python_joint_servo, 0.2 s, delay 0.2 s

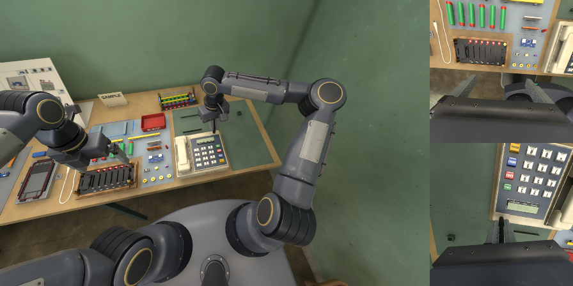R joints 24 56 74 96 -65 91 -132, 455 -95 76, -1 0 -100, -26 96 0, 12. L joints -28 -11 -18 115 -24 80 15, 301 265 178, 0 0 -100, 0 -100 0, 110. Torso joints 408. Base. Head -12 57. Camera 40 -14 606, 53 -11 -84, -20 -98 0
right.servo_j([0.421, 0.975, 1.284, 1.680, -1.135, 1.588, -2.305])
right.gripper.move(0.012)
left.servo_j([-0.482, -0.192, -0.323, 2.014, -0.414, 1.388, 0.259])
left.gripper.move(0.110)
torso.move(0.408)
base.move(0.000, 0.000, 0.000)
head.move(-0.203, 0.999)

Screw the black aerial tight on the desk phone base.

right.servo_j([0.417, 0.965, 1.268, 1.681, -1.124, 1.573, -2.110])
right.gripper.move(0.008)
left.servo_j([-0.481, -0.191, -0.324, 2.017, -0.414, 1.384, 0.259])
torso.move(0.409)
